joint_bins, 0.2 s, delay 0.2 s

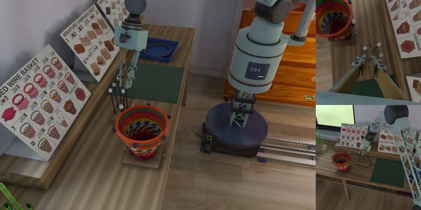R joints 51 41 96 23 29 -53, 648 -670 201, 32 -10 -94, -30 -96 0, 19. Torso joints 162. Base. Camera 1506 -341 859, -74 -15 -66, -20 98 0

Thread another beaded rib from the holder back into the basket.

128 128 128 128 128 128 0 128 128 128 128
